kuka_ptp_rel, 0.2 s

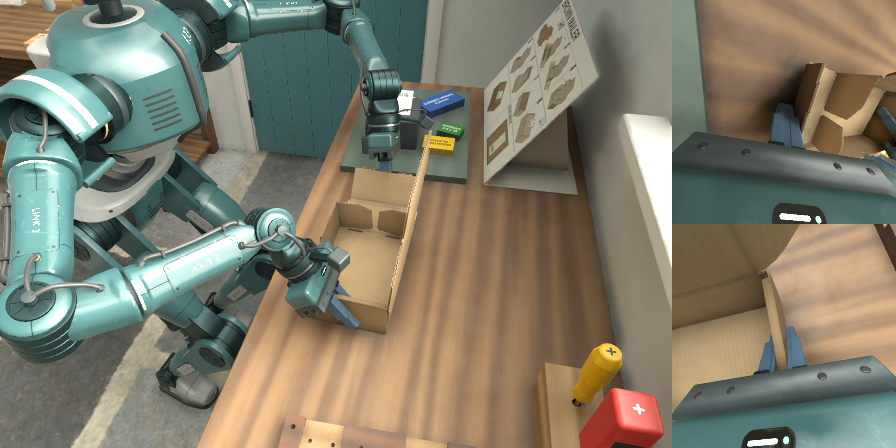R joints 70 55 -83 113 45 -67 62, 530 -224 774, 58 2 -81, 5 -100 0, 9. L joints 84 43 -94 102 -93 56 -116, 500 97 782, 20 -41 -89, 6 -90 43, 0. Torso joints 255. Base. Camera 688 -669 1430, -27 67 -69, 94 34 -4

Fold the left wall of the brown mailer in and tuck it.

R: PTP_REL {A1 -0.01, A2 -0.07, A3 -0.01, A4 -0.10, A5 0.02, A6 0.00, A7 -0.03}
R: GRIP(0.0)
L: PTP_REL {A1 2.02, A2 -1.02, A3 0.45, A4 2.20, A5 -3.37, A6 0.62, A7 5.35}
